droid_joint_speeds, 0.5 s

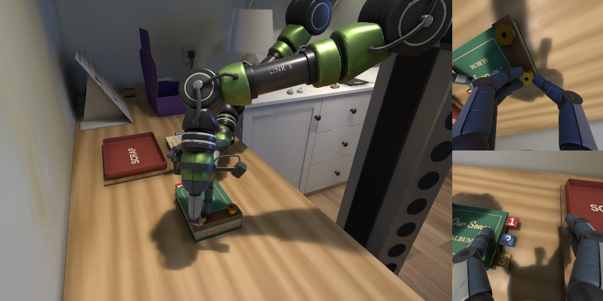R joints -20 8 48 82 -43 -1, 545 39 52, 76 34 -56, 46 -88 9, 120, tips 0 -69 146, 12 68 147, -12 68 147. L joints -6 11 65 -37 -72 -88, 522 228 60, -1 -8 -100, 26 96 -8, 13, tips 0 16 144, 12 -15 145, -12 -14 145. Torso joints 831. Base. Camera 543 636 423, -15 -87 -47, -99 16 2

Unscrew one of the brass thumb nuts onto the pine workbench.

[0.00, 0.00, 0.00, 0.00, 0.00, 0.00, 0.08, 0.000, 0.000, 0.000, 0.000, 0.000, 0.000, 0.000, 0.000, 0.000, 0.11, 0.29, -0.43, 0.63, -0.75, 1.64, 1.00, 0.000, -0.011, -0.005, 0.000, 0.011, -0.003, 0.000, 0.007, -0.004, 0.000, 0.000, 0.000, 0.000]
